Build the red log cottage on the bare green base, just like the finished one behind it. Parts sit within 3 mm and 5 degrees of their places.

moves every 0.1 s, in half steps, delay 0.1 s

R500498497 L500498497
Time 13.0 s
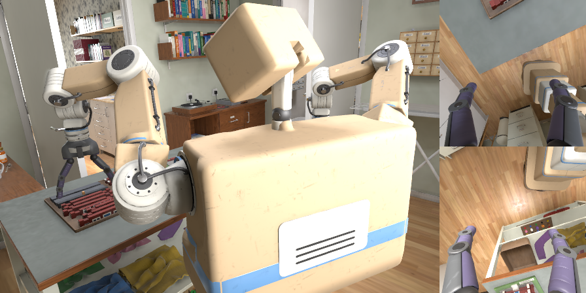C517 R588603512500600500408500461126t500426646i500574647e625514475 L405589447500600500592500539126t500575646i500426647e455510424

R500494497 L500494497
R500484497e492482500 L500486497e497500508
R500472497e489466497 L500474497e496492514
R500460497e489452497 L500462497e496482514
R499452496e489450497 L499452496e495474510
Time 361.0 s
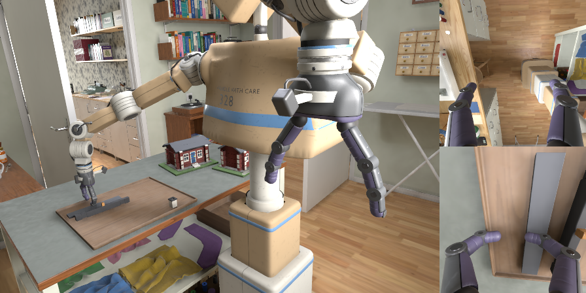C517 R363641527493600506568509427038t500473630i500527631e415544527 L534545342500600500428500570126t500575646i500426647e534472395

R501498507i500499501
Ri500499500
hold
hold
hold
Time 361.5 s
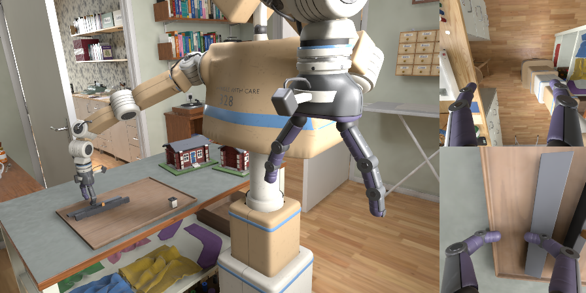C517 R362641529493600507568509427037t500473630i500526631e414544527 L534545342500600500428500570126t500575646i500426647e534472395

hold
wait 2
R507490499500502500500
R507486496500508500500e501502510
R512482493499524498500e502506522
R519482489499542498500e505508527
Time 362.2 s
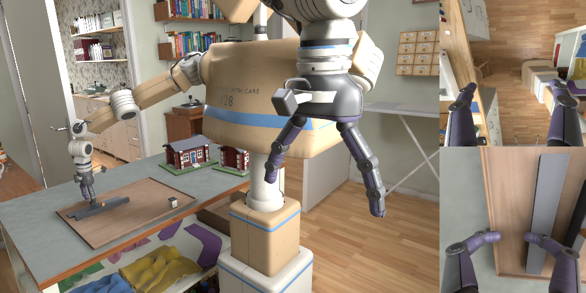C517 R362641528493600507566510425037t500473630i500526631e414544528 L534545342500600500428500570126t500575646i500426647e534472395

R523482481496562498500e504508517
R526486478496574498500e502506506
R529490476494580500500e503506503
R529490476494580500500e505508506
R530490477494580500500
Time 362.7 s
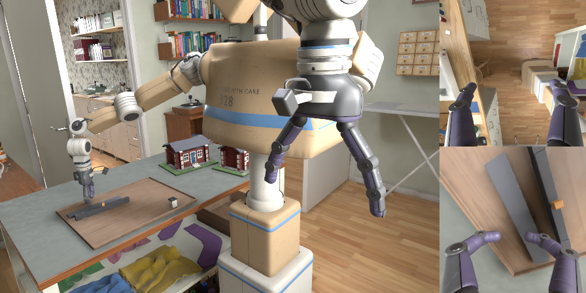C517 R366638524498600506518507402037t500473630i500526631e416546533 L534545342500600500428500570126t500575646i500426647e534472395

R530492477494580500500
R529490478494580500500
R528492477494578502500
R525496479494568502500
R521500485496558501500
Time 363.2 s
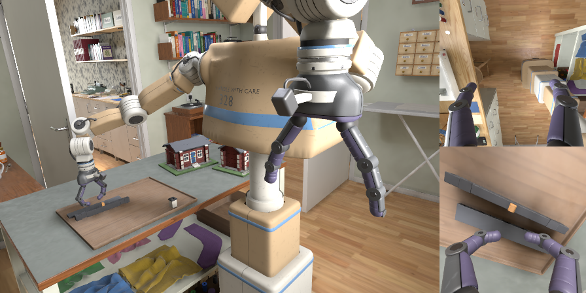C517 R373637518501600502449502414037t500473630i500526631e419551538 L534545342500600500428500570126t500575646i500426647e534472395

R514504491497536500500
R509504495500516500500
hold
hold
hold
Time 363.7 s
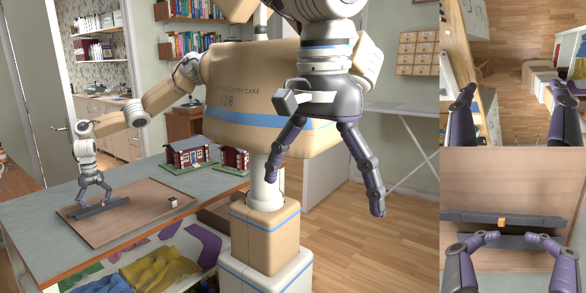C517 R375638515500600500427500432037t500473630i500526631e421554539 L534545342500600500428500570126t500575646i500426647e534472395

R504496502
hold
hold
R504496499
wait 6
R505502503498502501500
R506508508
R506514508
R507518505
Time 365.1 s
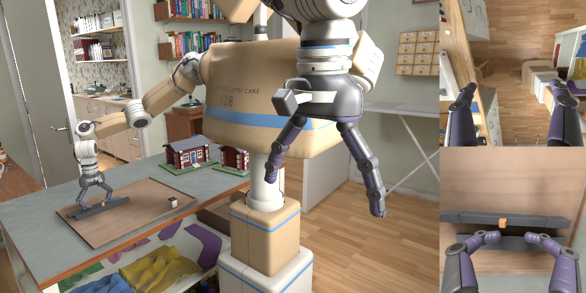C517 R375640516500600500426500432037t500473630i500526631e421555540 L534545342500600500428500570126t500575646i500426647e534472395

R503516503
R500512506
R495504509
R493498514
R491496518
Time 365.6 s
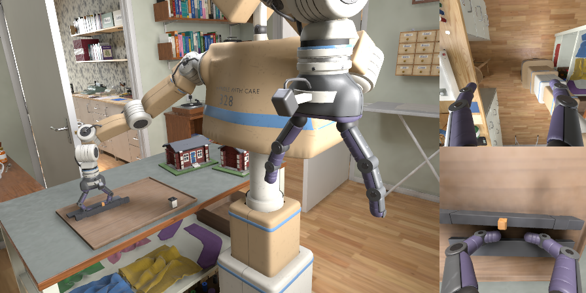C517 R374644518500600500426500432036t500473630i500526631e421555538 L534545342500600500428500570126t500575646i500426647e534472395

R489496517
R490494516
R493494511
hold
R503492500
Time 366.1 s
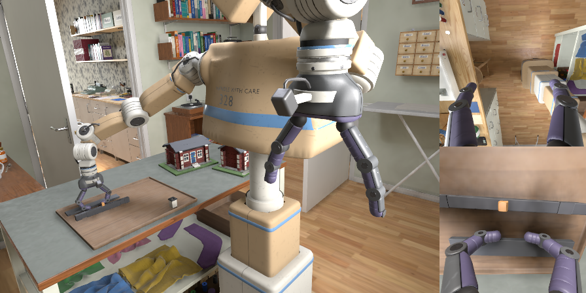C517 R371644521500600500426500432037t500473630i500526631e419552537 L534545342500600500428500570126t500575646i500426647e534472395

R506492498
hold
hold
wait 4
R504490502500508500500t500501500i500499500
R503484503500518500500
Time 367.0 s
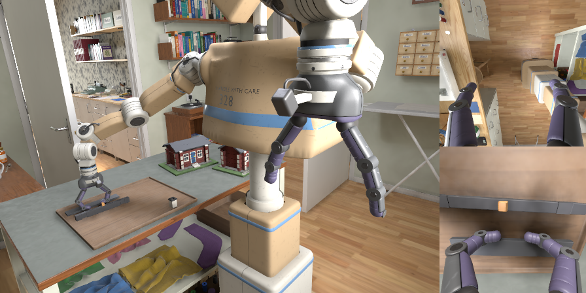C517 R371643521500600500426500432037t500473630i500526631e419552537 L534545342500600500428500570126t500575646i500426647e534472395

R500476506500540500500
R498472507500562500500
R496476508500578500500
R496482511500586500500
R496488511500590500500
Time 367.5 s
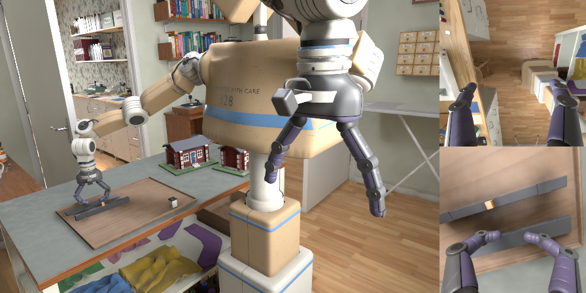C517 R370639522500600500405500468035t500474630i500525631e419551539 L534545342500600500428500570126t500575646i500426647e534472395

R496490511500590500500
R495492509500588500500
R495492509501588502500
R496496508500578500500
R498500507500564500500
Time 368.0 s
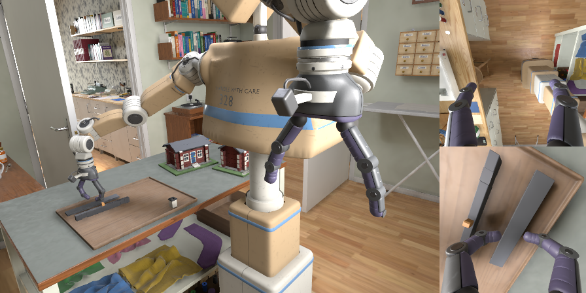C517 R368637525500600500412500547035t500474630i500525631e419551539 L534545342500600500428500570126t500575646i500426647e534472395

R501502504500540500500
R503502500501520502500
R503500500
hold
hold
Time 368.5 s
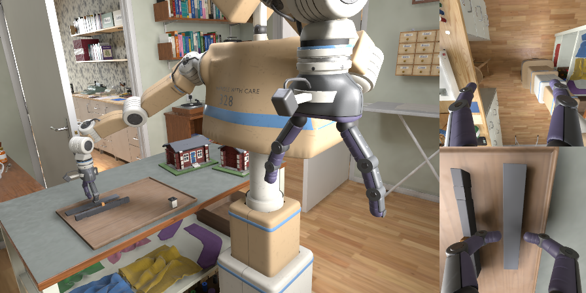C517 R367638526500600500432500573035t500474630i500525631e419552538 L534545342500600500428500570126t500575646i500426647e534472395

hold
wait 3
R506498500
R508504501
R508512501
R507516502
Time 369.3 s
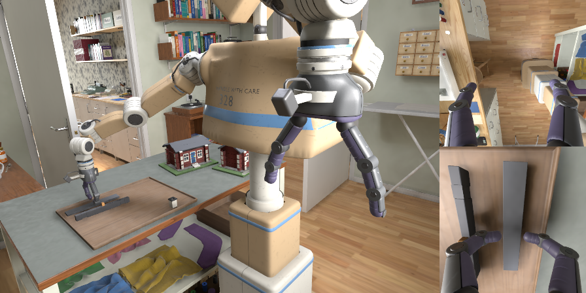C517 R367640526500600500432500573035t500474630i500525631e420552539 L534545342500600500428500570126t500575646i500426647e534472395

R506512500
R504506499500500500500
R504502499
hold
hold
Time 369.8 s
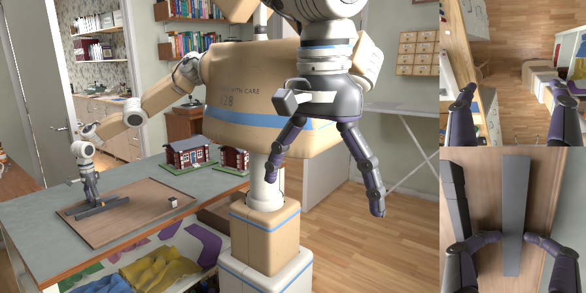C517 R367643526500600500432500573035t500474630i500525631e420552537 L534545342500600500428500570126t500575646i500426647e534472395

hold
R504494502t500504500i500495500
hold
Rt500504500i500495500
R504494499t500500499i500497498
Rt500502498i500494497
hold
Rt500503499
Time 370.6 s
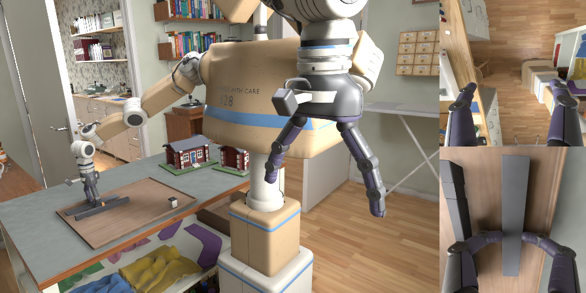C517 R367643526500600500432500573028t500476630i500521630e420552537 L534545342500600500428500570126t500575646i500426647e534472395

Ri500494498
Rt500504499
Rt500505498i500492497
hold
Rt500506498i500490497
hold
Rt500507497i500489495
hold
Rt500508496i500487494
hold
Rt500509496i500486494
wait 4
R506496500
R506494500
hold
R506490500
R506484500
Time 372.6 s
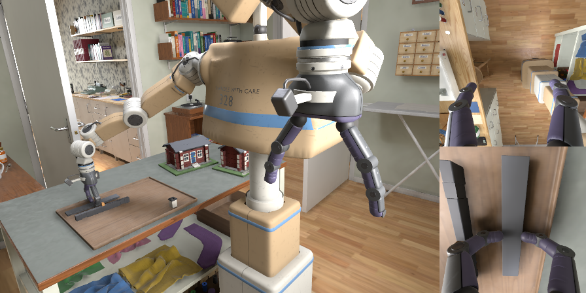C517 R367642526500600500432500573028t500477630i500521631e420553537 L534545342500600500428500570126t500575646i500426647e534472395

R503478500
R503472500
R504472499
R506474500
R506478500
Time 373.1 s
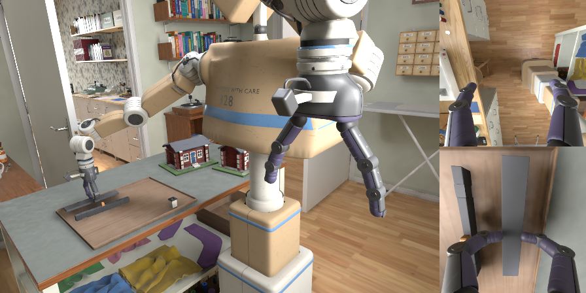C517 R367637526500600500432500573028t500477630i500521631e420552539 L534545342500600500428500570126t500575646i500426647e534472395

R504482499
hold
hold
hold
B496500500
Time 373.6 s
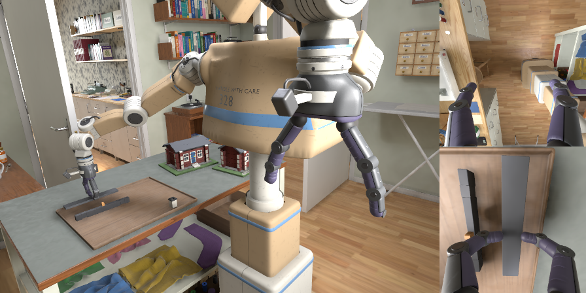C517 R367635526500600500432500573028t500477630i500521631e420552540 L534545342500600500428500570126t500575646i500426647e534472395

B485500500
B469501500
B455501500
B446501500
B444501500
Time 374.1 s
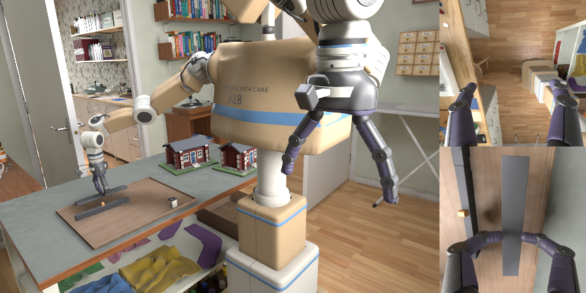C517 R377635536500600500432500573028t500477630i500521631e428552548 L544545352500600500428500570126t500575646i500426647e542472404

B450502500
B459502500
R499498493 B474501499
B489500499
hold
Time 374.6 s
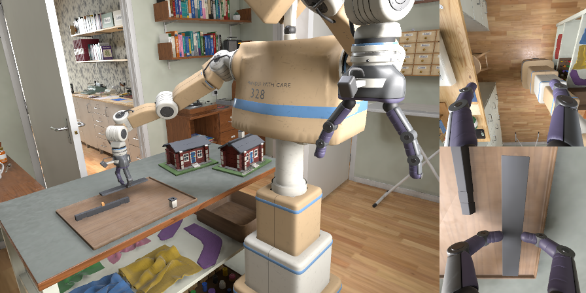C517 R393635551500600500432500573028t500477630i500521631e444551564 L560545367500600500428500570126t500575646i500426647e559472419

hold
hold
hold
hold
hold
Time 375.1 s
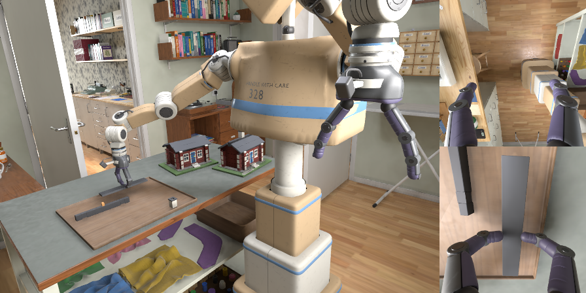C517 R392635551500600500432500573028t500477630i500521631e445552565 L559545366500600500428500570126t500575646i500426647e559472420

hold
hold
Re493490495
Re488480495
Re484474490
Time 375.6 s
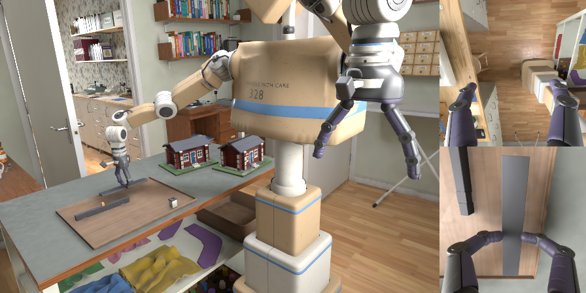C517 R392635551500600500432500573028t500477630i500521631e444551564 L559545366500600500428500570126t500575646i500426647e559472420

Re484476487
Re486476486
Re487480485
Re489480483
L504498502
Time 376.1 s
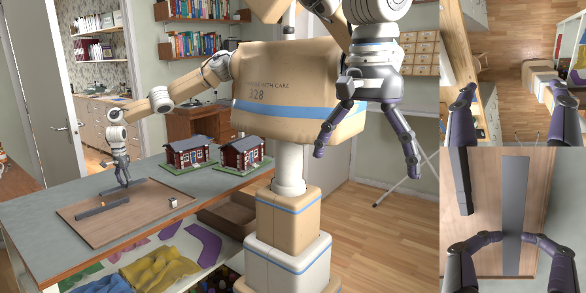C517 R392635551500600500432500573028t500477630i500521631e441545562 L559545366500600500428500570126t500575646i500426647e559472420

Re491486484
hold
Re494486487
hold
Re495488494
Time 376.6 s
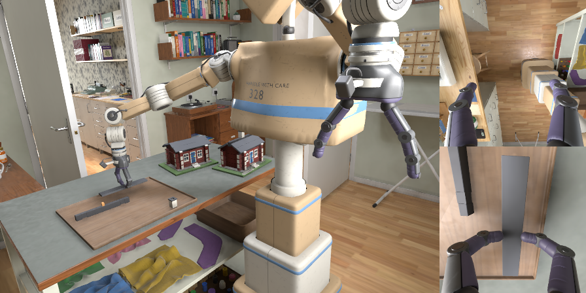C517 R392635551500600500432500573028t500477630i500521631e439542560 L559545366500600500428500570126t500575646i500426647e559472420

hold
Re496488498
R508492504
R510484505
R514474514499500498500
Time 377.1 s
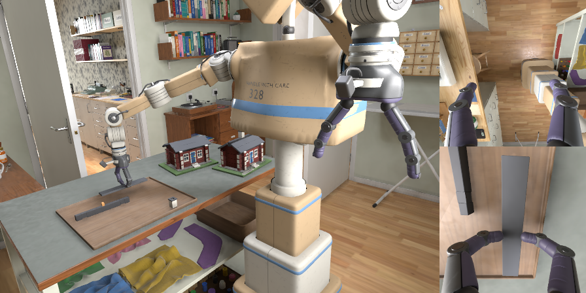C517 R392635551500600500432500573028t500477630i500521631e438539562 L559545366500600500428500570126t500575646i500426647e559472420

R522460529497500497500
R530450542496502495500
R538444554493502495500e516458584
R543442563493502495500
R545442566494502492500
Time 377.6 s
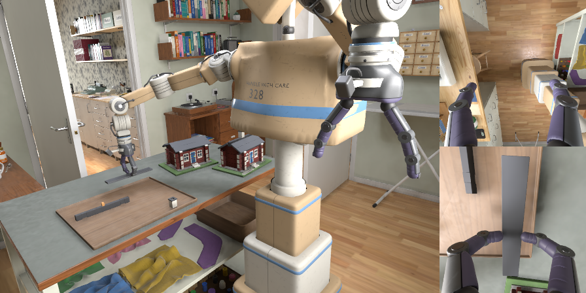C517 R398624561503600497433504574028t500477630i500521631e441533578 L559545366500600500428500570126t500575646i500426647e559472420

R544442565494502492500
R544444565492504494500
R543444563493504495500
R541444565493502495500
R544446568494502492500
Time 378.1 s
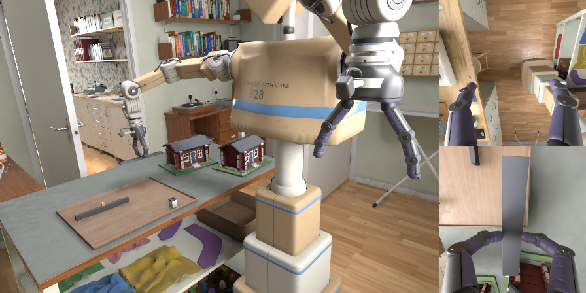C517 R409610578507599491435511575028t500477630i500521631e449518597 L559545366500600500428500570126t500575646i500426647e559472419

R544454568494502492500
R546464571492502494500
R547476575492502494500
R549486577492504494500
R550492578492504494500
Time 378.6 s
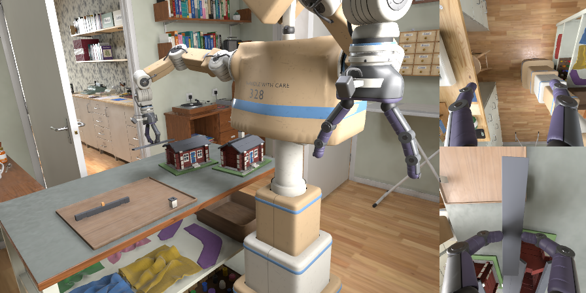C517 R420601596513598484437520575028t500477630i500521631e458505607 L559545366500600500428500570126t500575646i500426647e559472419

R550496578492502494500
R551498580492502494500
R551500580494504492500
R550502578494504492500
R549504577492502494500
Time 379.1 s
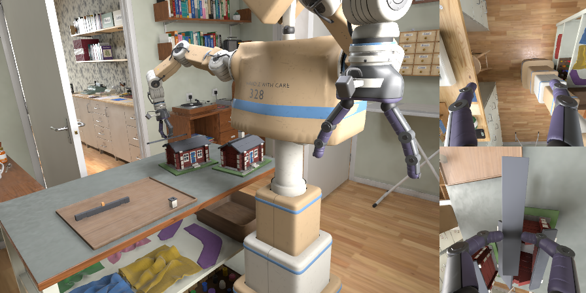C517 R432601617518596477441529576028t500477630i500521631e463501610 L559545366500600500428500570126t500575646i500426647e559472419

R550506578493502495500
R545510569493502495500
R540514560496504495500
R528512542497502497500
R515508521
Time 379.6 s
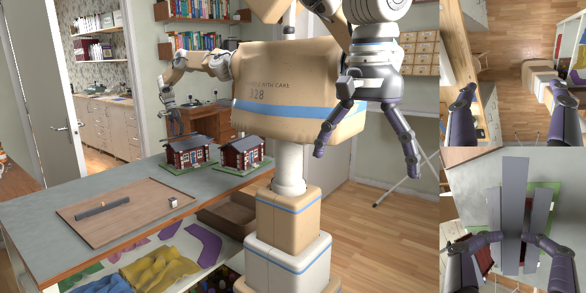C517 R443604634522593470445537575028t500477630i500521631e463509611 L559545366500600500428500570126t500575646i500426647e559472419

R509504508
hold
hold
hold
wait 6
R505498503
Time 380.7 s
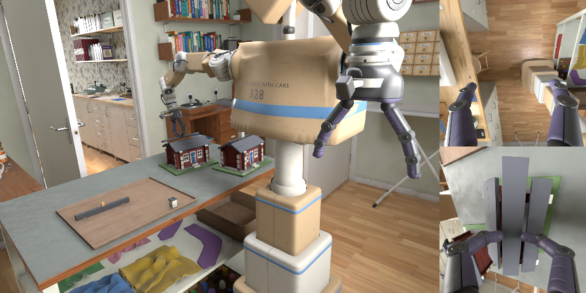C517 R444606636522593470445537575028t500477630i500521631e463511611 L559545366500600500428500570126t500575646i500426647e559472419

R511500507
R516502513498498501500
R519506516
R513510512500498500500
R510512505e502508499
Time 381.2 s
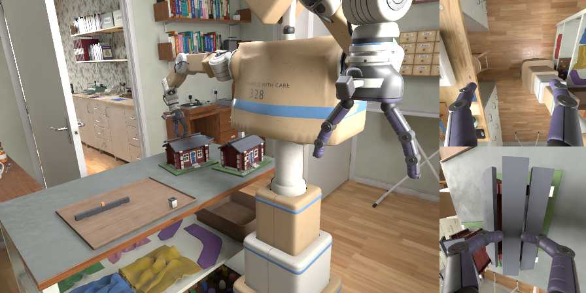C517 R447607639522593470444538574028t500477630i500521631e464513612 L559545366500600500428500570126t500575646i500426647e559472419

R504506499
hold
hold
R504496499
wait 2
R503490500
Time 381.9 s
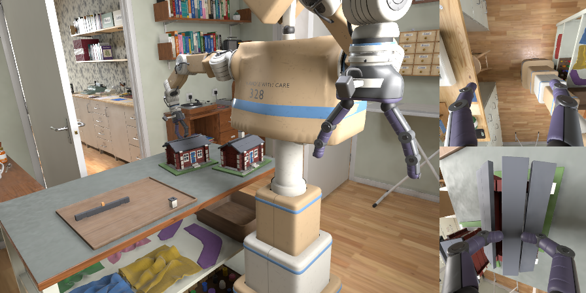C517 R447609639523593470444538574028t500477630i500521631e465514613 L559545366500600500428500570126t500575646i500426647e559472419

R502484499
R504480499
R504482499
R504486499
hold
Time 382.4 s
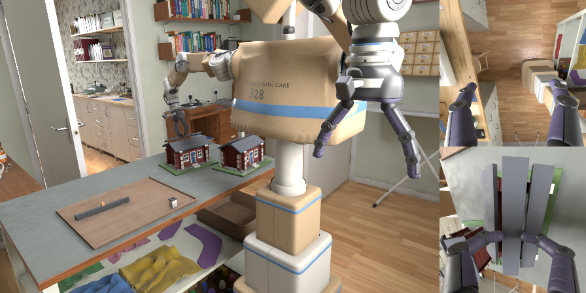C517 R447606639523593470444537574028t500477630i500521631e465511613 L559545366500600500428500570126t500575646i500426647e559472419

R502496499
hold
hold
R504488499
R506480500
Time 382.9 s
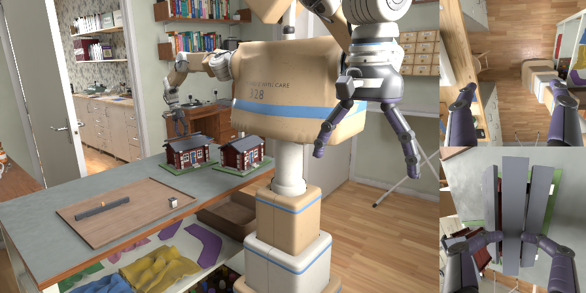C517 R447606639523593470444538574028t500477630i500521631e465511612 L559545366500600500428500570126t500575646i500426647e559472419

R506476500
R504476499
hold
R502492499
hold
